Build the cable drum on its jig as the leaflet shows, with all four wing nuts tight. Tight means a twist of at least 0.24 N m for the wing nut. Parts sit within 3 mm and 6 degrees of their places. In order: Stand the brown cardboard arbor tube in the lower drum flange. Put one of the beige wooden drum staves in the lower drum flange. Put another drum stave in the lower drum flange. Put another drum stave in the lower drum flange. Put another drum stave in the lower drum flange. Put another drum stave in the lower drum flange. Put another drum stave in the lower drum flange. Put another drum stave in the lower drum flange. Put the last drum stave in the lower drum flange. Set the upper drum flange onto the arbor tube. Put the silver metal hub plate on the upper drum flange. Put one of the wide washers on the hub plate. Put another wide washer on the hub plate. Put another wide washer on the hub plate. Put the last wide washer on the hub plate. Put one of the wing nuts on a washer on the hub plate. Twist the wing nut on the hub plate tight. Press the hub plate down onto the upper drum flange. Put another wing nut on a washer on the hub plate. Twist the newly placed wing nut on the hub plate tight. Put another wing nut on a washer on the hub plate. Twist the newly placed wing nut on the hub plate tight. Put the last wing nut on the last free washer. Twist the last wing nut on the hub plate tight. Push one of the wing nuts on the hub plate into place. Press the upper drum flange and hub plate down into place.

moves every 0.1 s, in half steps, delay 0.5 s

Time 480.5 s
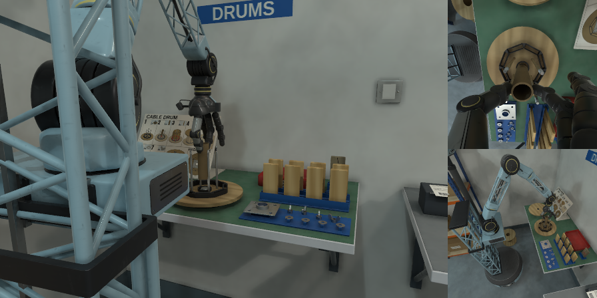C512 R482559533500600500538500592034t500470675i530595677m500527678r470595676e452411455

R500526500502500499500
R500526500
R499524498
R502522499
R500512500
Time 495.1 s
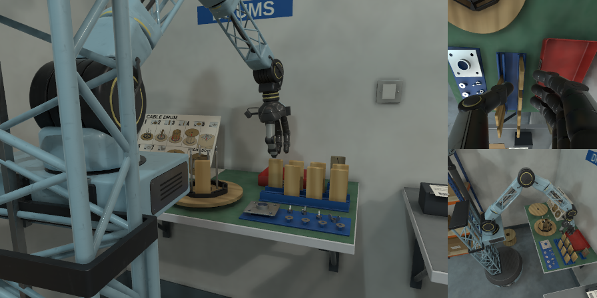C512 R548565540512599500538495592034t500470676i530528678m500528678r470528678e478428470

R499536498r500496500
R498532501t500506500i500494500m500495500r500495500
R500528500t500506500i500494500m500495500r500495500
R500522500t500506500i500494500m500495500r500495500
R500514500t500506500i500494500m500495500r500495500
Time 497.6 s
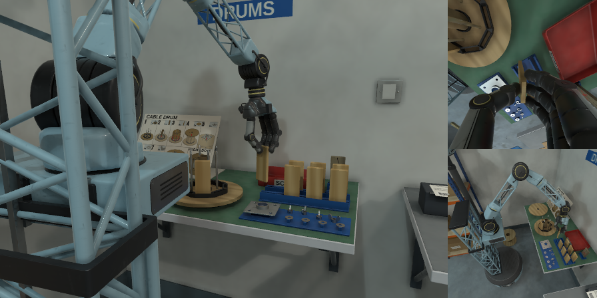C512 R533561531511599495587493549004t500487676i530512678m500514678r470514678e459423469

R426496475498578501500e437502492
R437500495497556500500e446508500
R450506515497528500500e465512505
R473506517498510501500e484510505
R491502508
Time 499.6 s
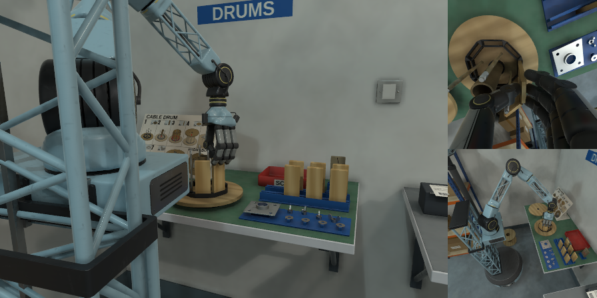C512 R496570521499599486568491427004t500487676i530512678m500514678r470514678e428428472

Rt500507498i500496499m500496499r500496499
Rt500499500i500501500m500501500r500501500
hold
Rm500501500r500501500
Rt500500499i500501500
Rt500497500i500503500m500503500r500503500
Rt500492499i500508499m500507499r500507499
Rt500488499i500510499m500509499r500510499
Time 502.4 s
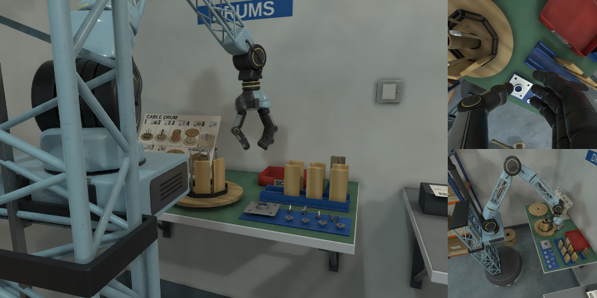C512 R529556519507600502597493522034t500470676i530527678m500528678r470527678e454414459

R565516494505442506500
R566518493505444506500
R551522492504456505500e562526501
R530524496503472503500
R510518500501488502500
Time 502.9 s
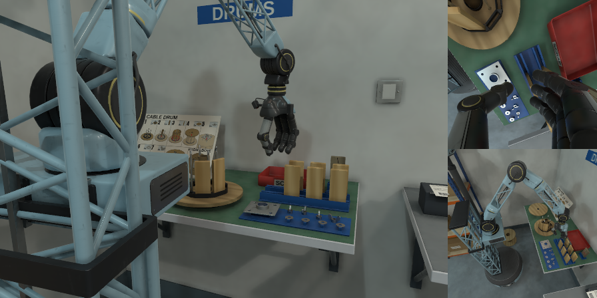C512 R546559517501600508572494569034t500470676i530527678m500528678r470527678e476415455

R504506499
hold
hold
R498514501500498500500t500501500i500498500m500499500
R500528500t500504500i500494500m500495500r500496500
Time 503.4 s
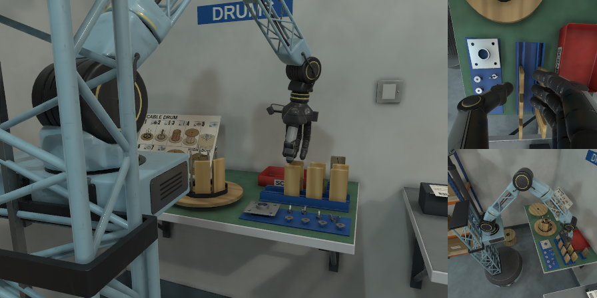C512 R558565516492599509540495591034t500470676i530527678m500528678r470527678e495421454

R500536500
R500534500t500504500i500494499m500495500r500496500
R500528500t500504500i500494499m500495500r500496500
R500522500t500504500i500495500m500495500r500496500
R500512500t500504500i500496500m500495500r500496500
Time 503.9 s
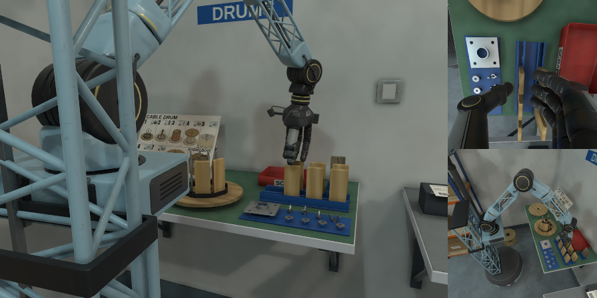C512 R559566516492599510540494592034t500470676i530527678m500527678r470527678e496422455

R499506498t500504500i500496500m500495500r500496500
Rt500504500i500495500m500495500r500496500
Rt500504500m500495500r500496500
Rt500504500i500496500m500495500r500496500
Rt500504500i500495500m500495500r500496500
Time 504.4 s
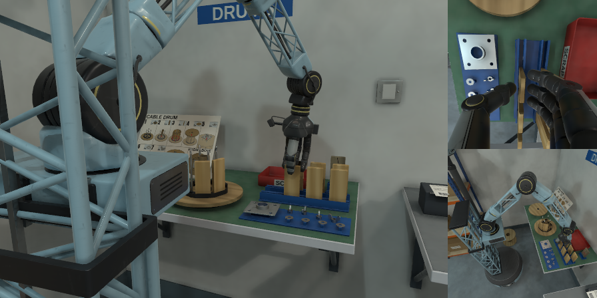C512 R559575516492599509539494592020t500476676i530518678m500520678r470521678e499426457

Rt500499500m500499500r500496500
R500496500i500499500m500500499r500496500
R500478500i500501500r500496501
R497456503500502500500r500496500
R476440509500516497500i500499500r500498500
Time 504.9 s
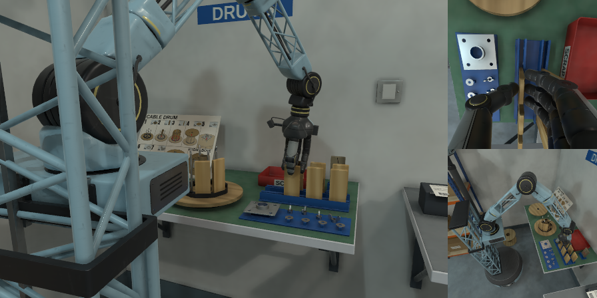C512 R559575516492599510539494592008t500482676i530512678m500513678r470516678e499427458

R451440516499532498500t500510497i500494498m500496499r500496498
R428456525500548500500t500520492i500489496m500491497r500492496
R416480530500558500500t500526488i500486494m500487495r500488494
R413492529500560500500r500488494
R416492530502556499500t500524488i500485494m500487495r500487494
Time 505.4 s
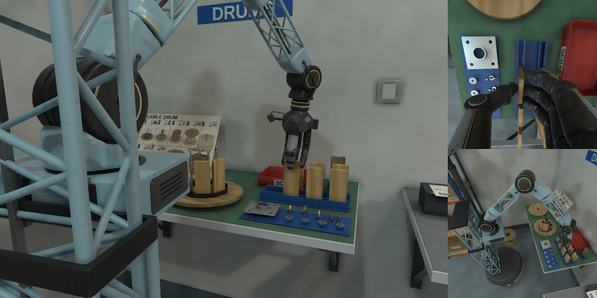C512 R559571516493599510540494591009t500480676i530511678m500512678r470511679e497424456

R419492527500554497500
R423492526499554498500e411496518
R425492528499552498500e411500518
R423494526500550500500e415502516
R418496523500548500500e415504510
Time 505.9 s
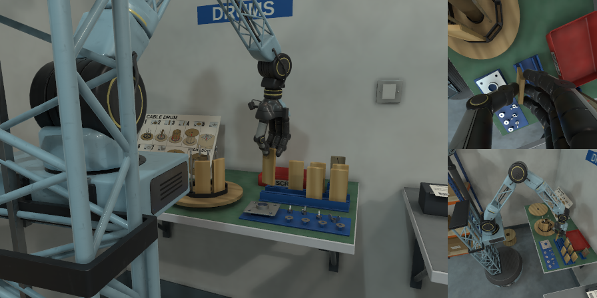C512 R538561523499599513579493561004t500483675i530510678m500511677r470509678e478416456

R414500521499542498500
R426502514499526498500
R450504505500510500500
R477502501500502500500
hold
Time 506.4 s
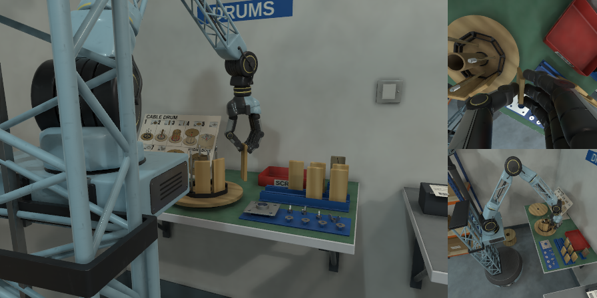C512 R517559531506599512598493516004t500483675i530509678m500511677r470509678e455414460

hold
hold
hold
hold
R496516501502498499500
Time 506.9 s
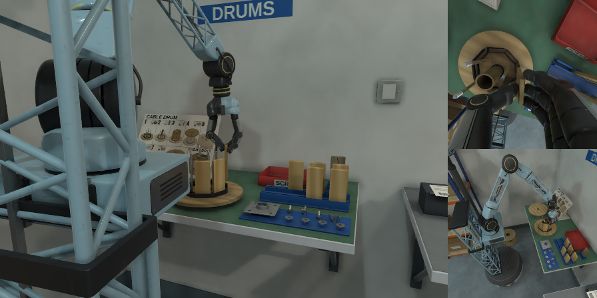C512 R503560533508599510600492499004t500483675i530509678m500511677r470509678e441415460

R493532501503496497500
R494538499503498497500
R497534500
R499530498i500485493m500486494
R500526500
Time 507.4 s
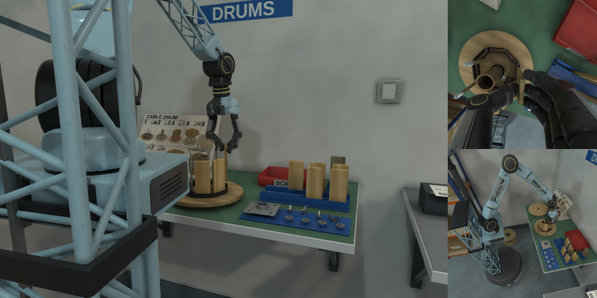C512 R503560533508599510600492500004t500483675i530509678m500511677r470509678e441415460

R502514499
R500504500
hold
hold
Rt500518492i500489495m500490496r500491496
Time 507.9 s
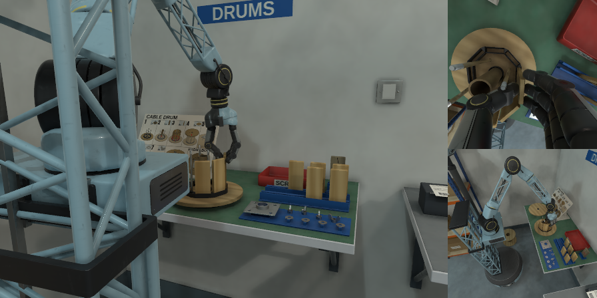C512 R501569533509599512600490501004t500483675i530509678m500511677r470509678e442418464

Rt500506498i500496499m500496499r500497499
Rt500499500i500501500m500501500r500501500
hold
Rm500501500r500501500
Rt500499500i500501500m500501500
Rt500497500i500503500m500503500r500503500
Rt500493500i500509500m500508500r500509500
Rt500489500i500514499m500511500r500513500
Rt500488500i500515499m500513500r500514500
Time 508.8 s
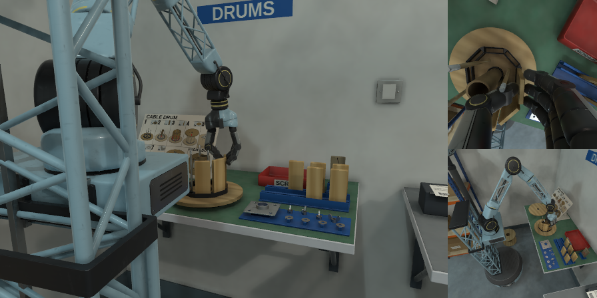C512 R502570533510599512600490501007t500482676i530510679m500512678r470511678e442419465

Rt500489500i500512500m500511500r500512500
Rt500494500
Rt500498500
hold
R499496498
R498478494
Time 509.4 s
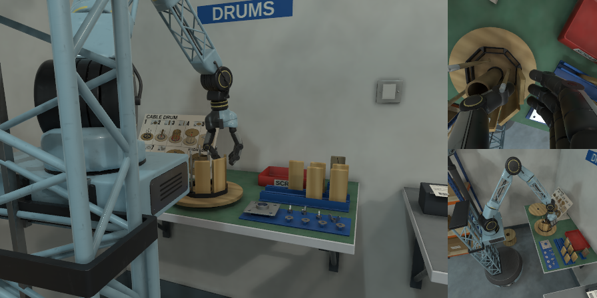C512 R502571533509599512600490501028t500471676i530524678m500523678r470523678e442419465

R494454489500504500500
R489430483500522500500
R484420480500544500500t500501500
R476432481498562501500
R475452482498572501500
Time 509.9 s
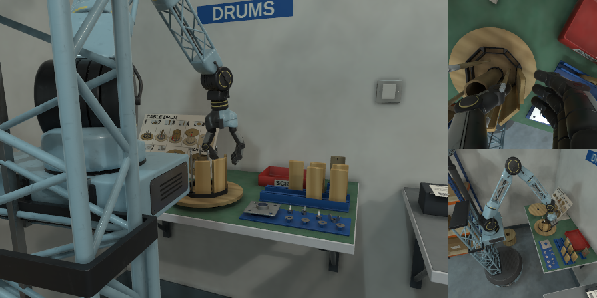C512 R502571533509599512600490501041t500466676i530530678m500530678r470531678e442419465

R471478480498580501500t500501500e416518501
R462502472498586501500e412530512
R456516469498588501500e415536515
R458520467501588502500e420540513
R459520469501586502500
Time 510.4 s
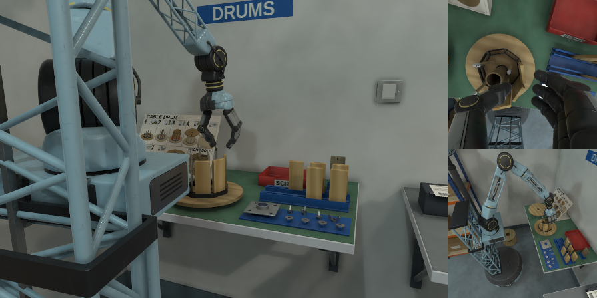C512 R499555529511599510597491478041t500466676i530530678m500530678r470531678e431412455

R460520470500580500500
R471524477498560501500
R483526485498538501500
R496530493500518500500
R499532496
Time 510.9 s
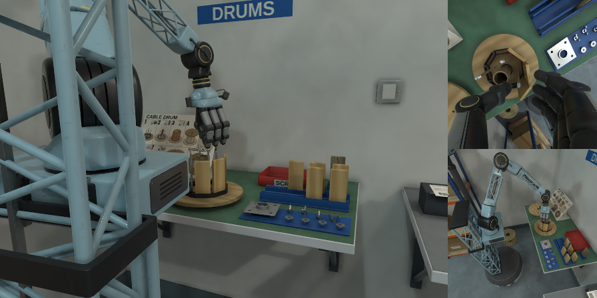C512 R489553522513599500554493416040t500467676i530530678m500530678r470531678e410419456

R503534497
R506536498
R505536496
R503532497
R502520499
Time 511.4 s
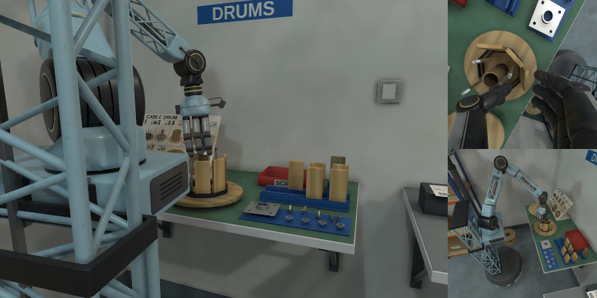C512 R481560515511599494499494400040t500467676i530530678m500530678r470531678e399427460

R502508499
hold
hold
Ri500499500
Rt500504500i500495500m500496500r500496500
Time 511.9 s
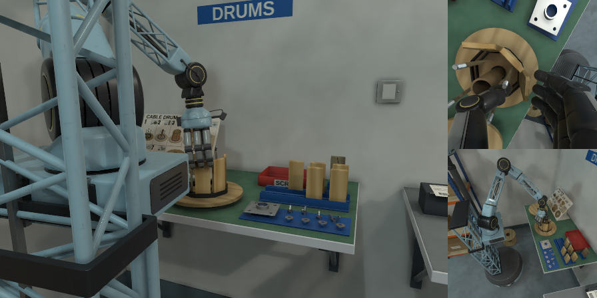C512 R482570515511599494500494400040t500467676i530530678m500530678r470531678e400431465

Rt500507500i500492500m500493500r500493500
Rt500510500i500490500m500490500r500490500
Rt500511500i500495500m500490500r500489500
Rt500505500i500494500m500495500r500495500
Rt500505500i500495500m500496500r500496500
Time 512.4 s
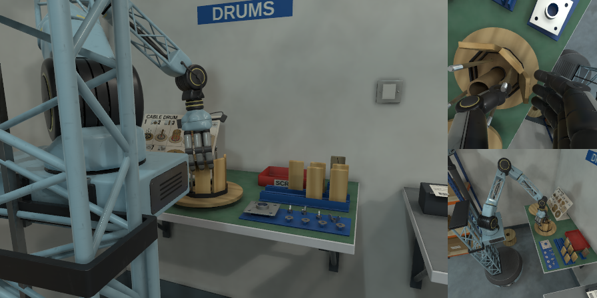C512 R482571515511599494500494400039t500467676i530530678m500530678r470531678e401431465

Rt500504499i500497499
Rt500500501i500499500m500500501r500499500
Rt500501500i500499500m500499500
Rt500506498i500496499m500497499r500497499
Rt500501500i500499500m500499500r500499500
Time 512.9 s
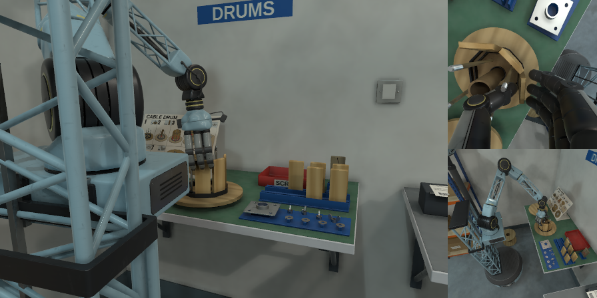C512 R482571515511599494500494400017t500479676i530519678m500519678r470519678e401431465

hold
hold
Rt500496500i500504500m500503500r500503500
Rt500493500i500507500m500506500r500506500
Rt500491500i500509500m500509500r500509500
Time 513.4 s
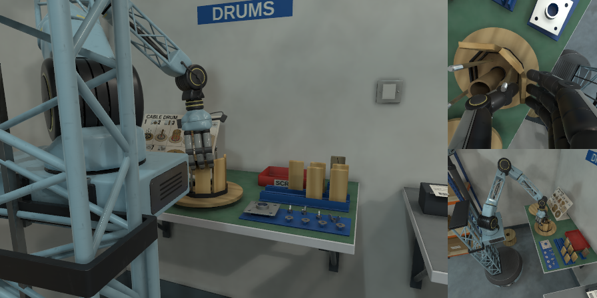C512 R482571515511599494500494400010t500483675i530515678m500516678r470516678e401431465

Rt500491500i500509500m500508500r500509500
Rr500506500
Ri500503500m500503500
hold
hold
R500492500
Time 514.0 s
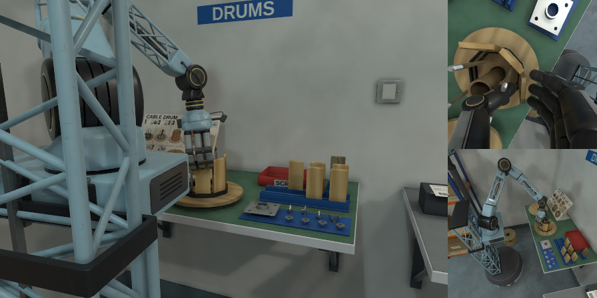C512 R482571515511599494500494400025t500475676i530523678m500524678r470523678e401431465

R497472503
R494448502501496502500
R494418502500480503500
R503406503498462504500
R524424504498438504500
R546454509497424505500e572452477
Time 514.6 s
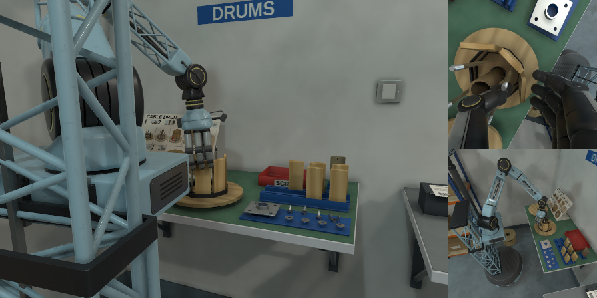C512 R482569515511599494500494400034t500470676i530527678m500528678r470528678e401431465

R565482514497426505500e581472504
R574500515497432505500
R575508513497434503500
R575510513497438503500
R574514515497438503500
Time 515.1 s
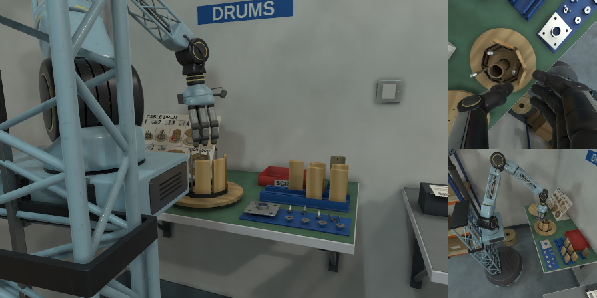C512 R484550516510600497535494407034t500470676i530527678m500528678r470528678e406418453

R578516516497436503500
R582516515497434503500
R587516515496432501500
R591516516496426501500
R595518518496422501500e581524524
